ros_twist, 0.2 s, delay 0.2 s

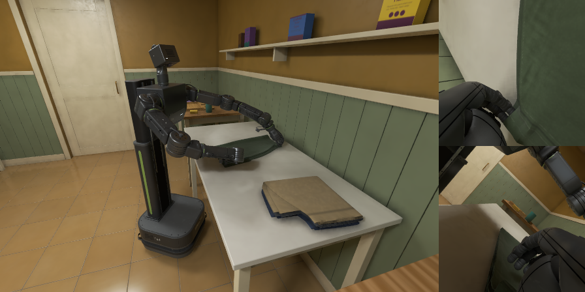R 445 -65 29, -27 38 -89, -51 72 47, 47, tips 13 9 104, 17 70 105, 4 69 105, -11 69 102, -24 71 92. L 724 292 30, 19 63 -75, -69 63 35, 49, tips 12 -8 105, 18 -70 105, 3 -70 105, -11 -69 102, -24 -71 92. Base. Camera 737 -1044 575, -28 87 -41, 95 31 -1

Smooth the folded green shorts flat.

right_twist: {linear: {x: 0.007, y: -0.008, z: 0.009}, angular: {x: -0.04, y: -0.03, z: -0.04}}
right_gripper: {position: 0.048}
right_thumb: {thumb_x: 0.000, thumb_y: 0.000, thumb_z: 0.000}
right_index: {index_x: 0.000, index_y: 0.000, index_z: 0.000}
right_middle: {middle_x: 0.000, middle_y: 0.000, middle_z: 0.000}
right_ring: {ring_x: 0.000, ring_y: 0.000, ring_z: 0.000}
right_little: {little_x: 0.000, little_y: 0.000, little_z: 0.000}
left_twist: {linear: {x: 0.004, y: -0.004, z: 0.006}, angular: {x: -0.01, y: -0.06, z: 0.00}}
left_gripper: {position: 0.048}
left_thumb: {thumb_x: 0.000, thumb_y: 0.000, thumb_z: 0.000}
left_index: {index_x: 0.000, index_y: 0.000, index_z: 0.000}
left_middle: {middle_x: 0.000, middle_y: 0.000, middle_z: 0.000}
left_ring: {ring_x: 0.000, ring_y: 0.000, ring_z: 0.000}
left_little: {little_x: 0.000, little_y: 0.000, little_z: 0.000}
cmd_vel: {linear: {x: 0.000, y: 0.000}, angular: {z: 0.00}}
